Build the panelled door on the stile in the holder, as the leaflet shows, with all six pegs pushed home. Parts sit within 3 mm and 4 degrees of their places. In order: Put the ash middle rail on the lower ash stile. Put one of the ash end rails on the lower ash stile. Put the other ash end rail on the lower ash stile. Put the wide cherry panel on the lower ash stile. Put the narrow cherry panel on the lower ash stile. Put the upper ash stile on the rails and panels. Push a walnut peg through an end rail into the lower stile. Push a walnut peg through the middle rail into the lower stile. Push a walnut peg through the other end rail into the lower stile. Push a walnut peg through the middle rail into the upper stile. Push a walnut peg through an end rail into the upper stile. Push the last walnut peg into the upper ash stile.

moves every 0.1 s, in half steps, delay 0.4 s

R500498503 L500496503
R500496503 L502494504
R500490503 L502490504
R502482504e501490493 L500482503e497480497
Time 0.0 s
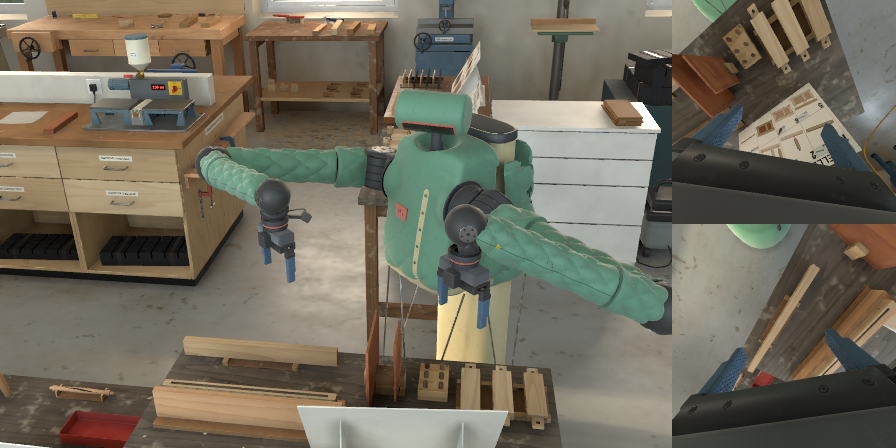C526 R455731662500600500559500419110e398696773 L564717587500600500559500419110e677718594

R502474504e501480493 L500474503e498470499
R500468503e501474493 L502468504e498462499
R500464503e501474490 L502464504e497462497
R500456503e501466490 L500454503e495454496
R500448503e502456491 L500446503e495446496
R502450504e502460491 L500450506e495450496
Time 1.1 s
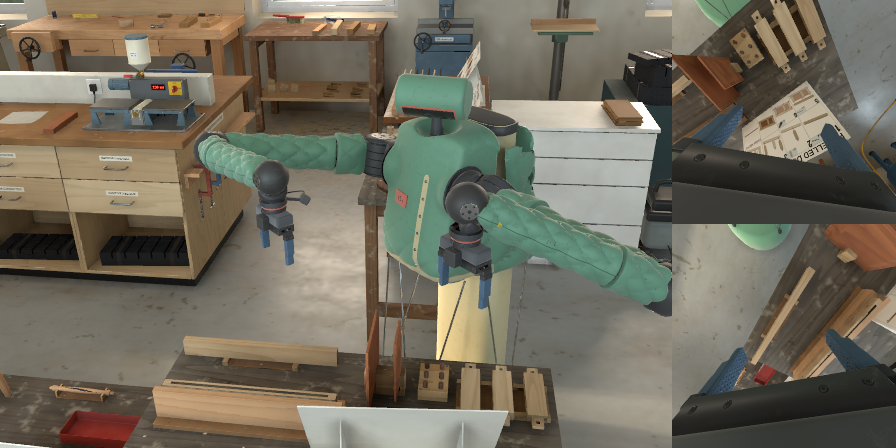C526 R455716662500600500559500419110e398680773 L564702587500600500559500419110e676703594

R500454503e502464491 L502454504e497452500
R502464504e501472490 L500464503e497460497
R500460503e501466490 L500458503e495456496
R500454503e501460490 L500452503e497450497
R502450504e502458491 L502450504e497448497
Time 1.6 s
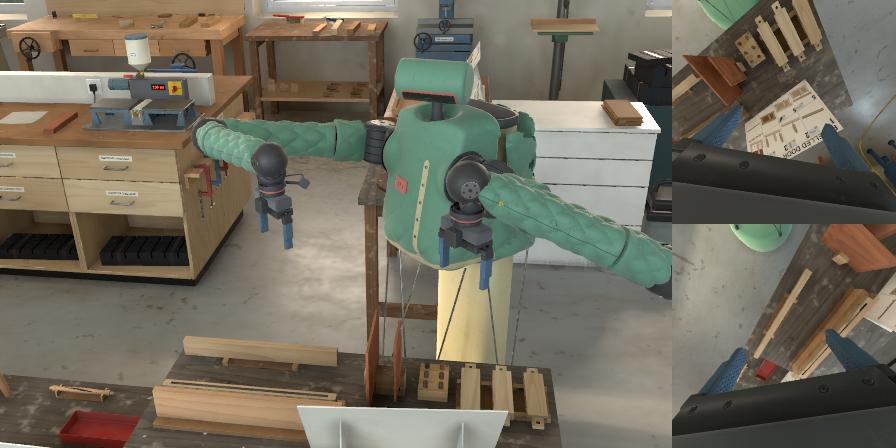C526 R455705662500600500559500419110e398669773 L564691587500600500559500419110e676692594

R502456504e502464491 L500454506e497452497
R502462504e501470490 L500462506e495458496
R500458503e501466490 L500456503e495454496
R500454503e501462490 L500454503e497450497
R500450503e502460491 L500452503e497446500
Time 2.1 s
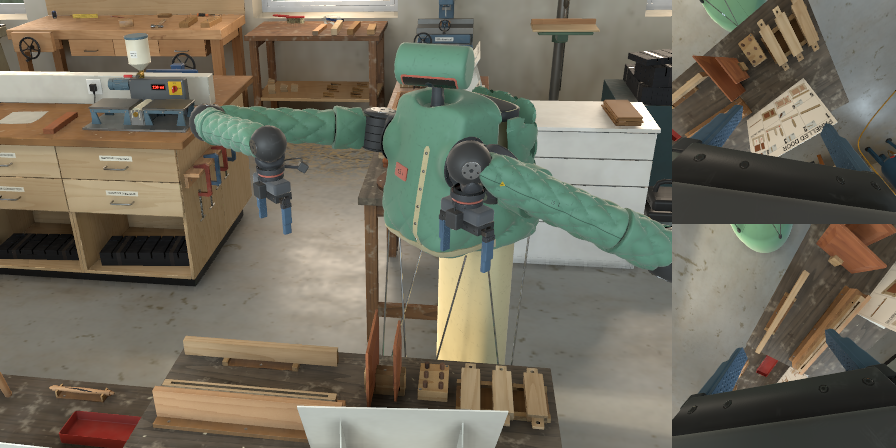C526 R455694662500600500559500419110e398658773 L564680587500600500559500419110e676681594

R502460504e501466490 L502458504e497454500
R502460504e501466490 L502458504e495456496
R500454503e501460490 L500450503e495450496
R500446503e502456491 L499448504e495444496
R500456506e502466491 L500456506e497454497
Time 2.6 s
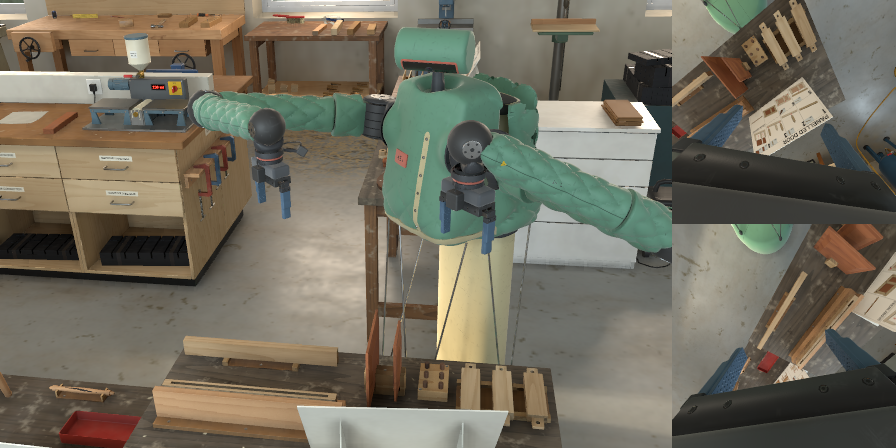C526 R455683662500600500559500419110e398648773 L564670586500600500559500419110e677670594

R500464506e501472490 L502462504e495460496
R500460503e501468490 L500458503e497456497
R502456501e502462488 L500454503e497450497
R502458504e501466490 L500458506e497454497
R502456504e501464490 L500456506e497452497
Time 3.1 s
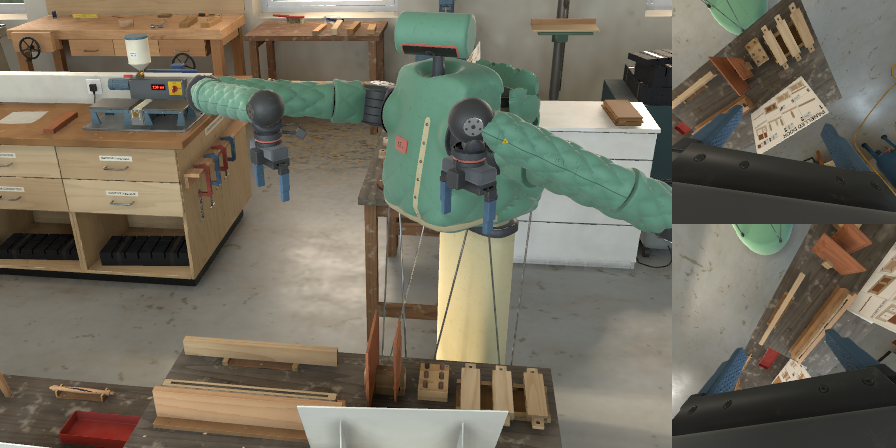C526 R455673662500600500559500419110e398637774 L564659587500600500559500419110e676660594

R499450504e501458490 L502450504e497448497
R500448503e501456490 L502448504e497444497
R502450504e501458490 L502450504e497446497
R502450504e502458488 L500450506e497444497
R502452504e501458490 L499452504e497446497
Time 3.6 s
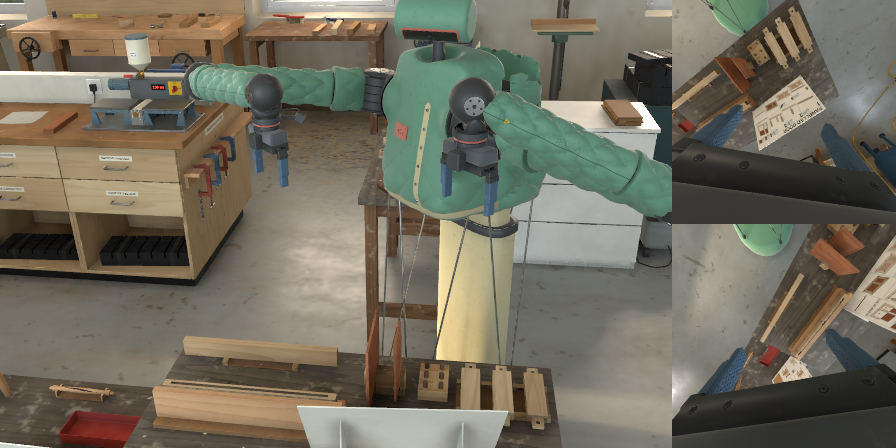C526 R455662662500600500559500419110e398626773 L564648587500600500559500419110e676649594

R500452503e501458490 L500450503e495446496
R500450503e501458490 L502448504e497444497
R500452506e501458490 L502450504e498446499
R500458506e501460490 L500458506e498448499
R502464504e501466490 L500462506e498454499
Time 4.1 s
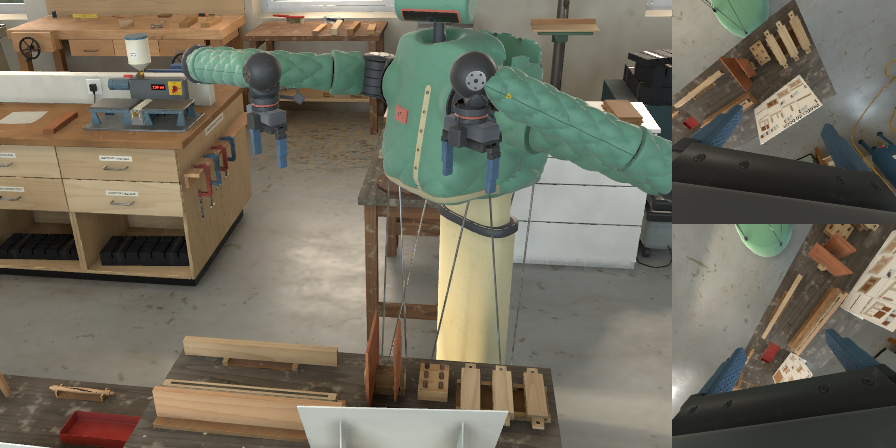C526 R455650662500600500559500419110e398614773 L564636587500600500559500419110e676637594

R502472504e502478488 L500472506e497464497
R502478504e502486488 L500478503e495472496
R500486503 L500486503
hold
hold
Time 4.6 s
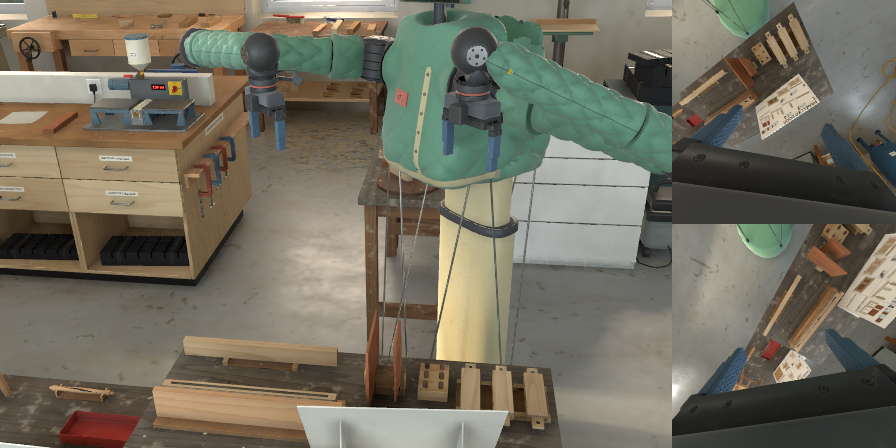C526 R455640662500600500559500419110e398604774 L564626587500600500559500419110e677626594

hold
hold
hold
B502495507
B508484521
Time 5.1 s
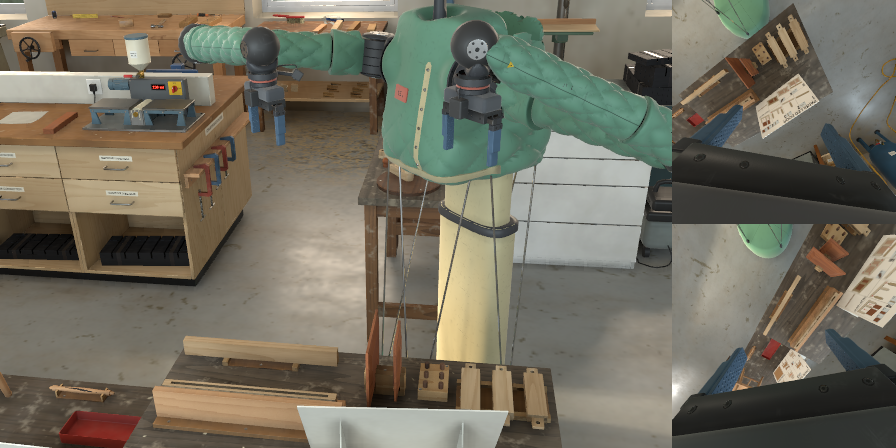C526 R455638662500600500559500419110e398602773 L564624586500600500559500419110e677625594

B515472538
B521461553
B525453564
B527449569
B526451567
B524455562
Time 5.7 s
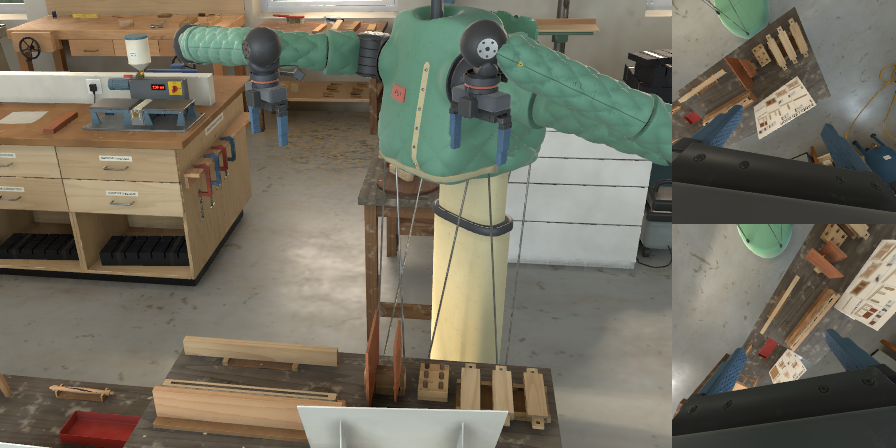C526 R456638657500600500565500424110e387603762 L571624589500600500565500424110e682624609

B519464549
B513475534
B506488517
hold
R502496507
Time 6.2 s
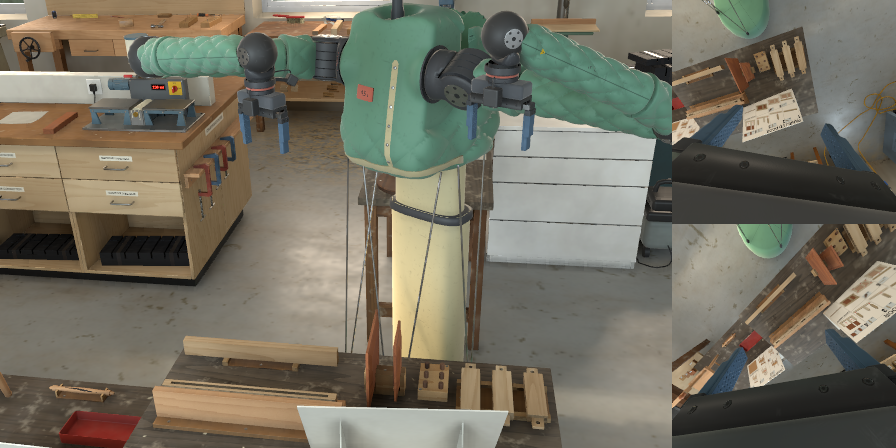C526 R456638643500600500581500441110e369602728 L583624604500600500581500441110e690626647

hold
hold
hold
hold
hold
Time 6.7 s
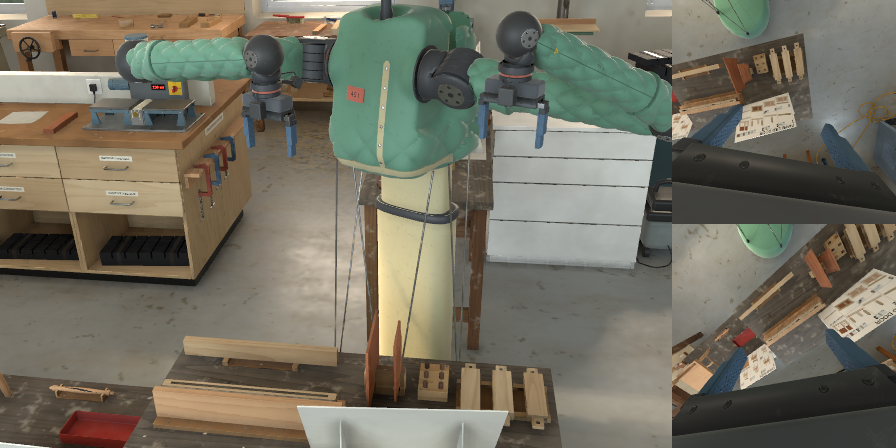C526 R460638639500600500583500445110e367602723 L589624606500600500583501445110e691626652

hold
hold
hold
hold
R496498505 L496498505
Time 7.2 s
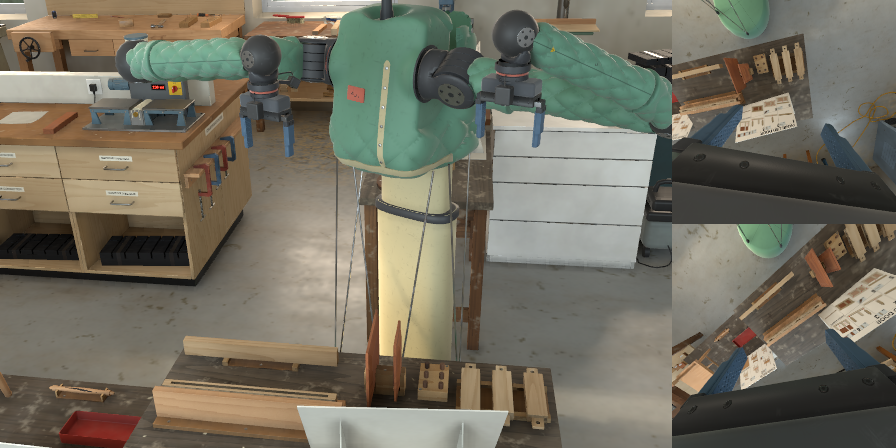C526 R458638639500600500583500444110e367602724 L587624606500600500583500445110e690625652

L495500503
L496502502
L497504500503500500500
L498508499
L497512497504498501500
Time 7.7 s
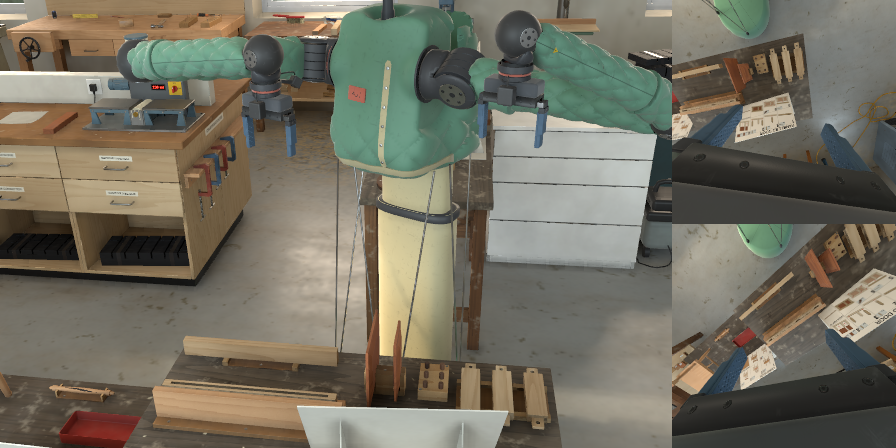C526 R459638639500600500583500445110e367603724 L587624606500600500583500445110e690625652

L494516498
L494518498504498501500
L493520496504500501500
Re506504490 L491522495506500502500e494502492
L491526495506498502500
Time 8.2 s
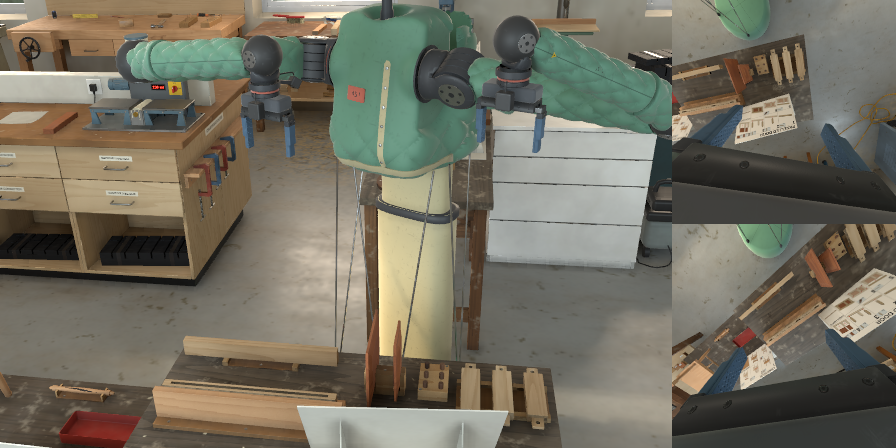C526 R459638639500600500583500445110e367602724 L586627604500600503584502445110e690625652

L492528494506498502500
L492534494507498501500
Re505504491 L491536492507498501500e494496492
L491538492507496501500e491498489
L491540492507496504500e495498493
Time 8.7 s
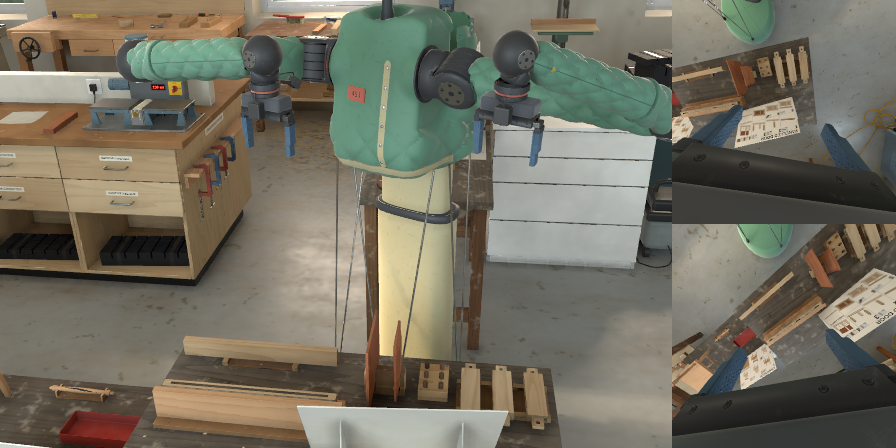C526 R459638639500600500583500445110e367602724 L585634602498600508584506446110e690627651

L491544492509498502500e495494493
L490548494509498502500e491494489
L490546494509496502500e491488489
L491550495509496502500e494486492
L493560496510496501500e496490492
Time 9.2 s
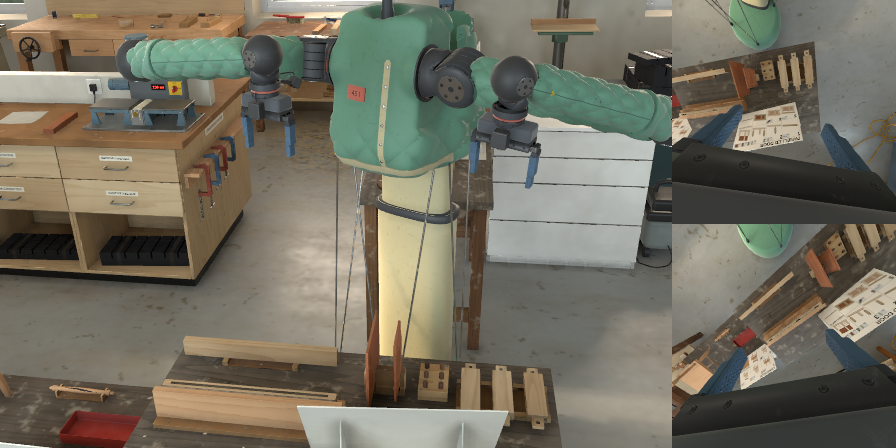C526 R459638639500600500583500445110e367603724 L583645599496599515585511449110e689630650

L494556495510496501500e495488490
L496558499508496499500e496482492
L496562502508496499500e494488492
L497564503510496501500e492492491
L499562502510496501500e496480492
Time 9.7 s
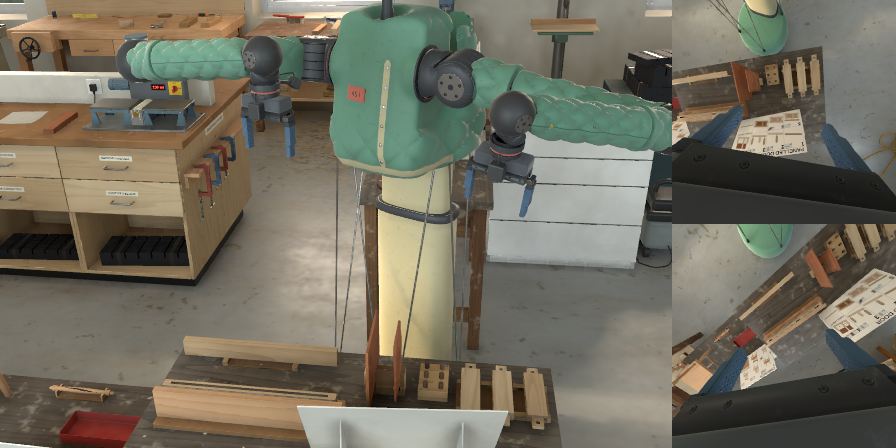C526 R459638639500600500583500445110e367602724 L580659596495597523587516453110e687635649

L500570506508496499500e496458489
L502566504508494499500e493484489
L502564504507494501500e488536490
L499574507508496499500e485570487
L502570507507496498500e483556486
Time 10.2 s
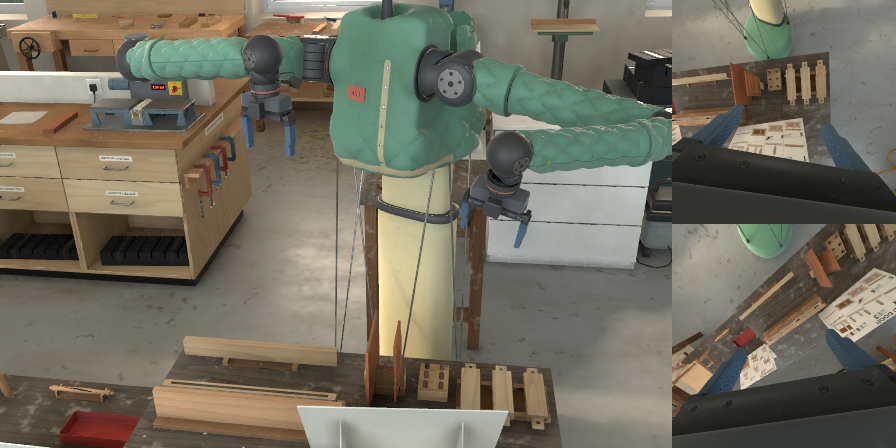C526 R459639639500600500583500445110e367603724 L578677595494595532588520458110e687629647

L504572508507494498500e485544487
L504572511507494498500e485540487
L505570512508496496500e485534484
L508570515508496496500e485530484
L511570515507494495500e485530487
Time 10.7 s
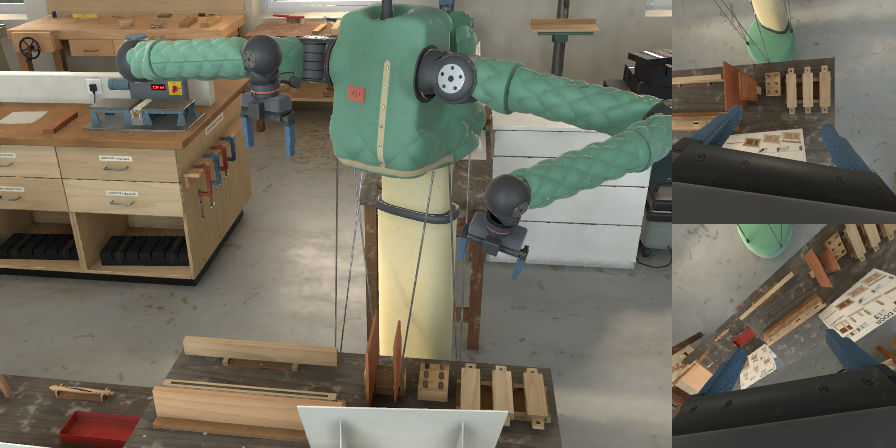C526 R459638639500600500583500445110e367602724 L578696595493592539590522463110e686631646

R499496504 L514570514507494495500e483528486
L517572517507496495500e486520486
L519568518504496495500e486518486
L520566517504494495500e486520488
L523564519505494494500e485520487
